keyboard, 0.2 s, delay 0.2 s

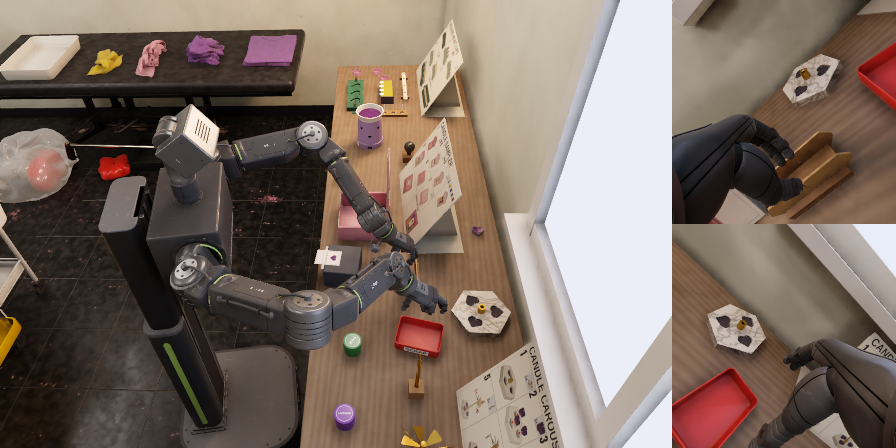R 180 1125 810, 0 100 0, 100 0 -5, 81, tips 13 -11 103, 20 89 104, 5 90 105, -9 33 55, -18 33 50. L 153 1211 1047, -1 100 1, -100 -1 5, 22, tips 13 -22 104, 20 -56 106, 5 -57 105, -9 -34 56, -18 -33 50. Base. Camera 1316, -3 70 71, 100 4 0

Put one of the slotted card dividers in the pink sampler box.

L> a1 x1
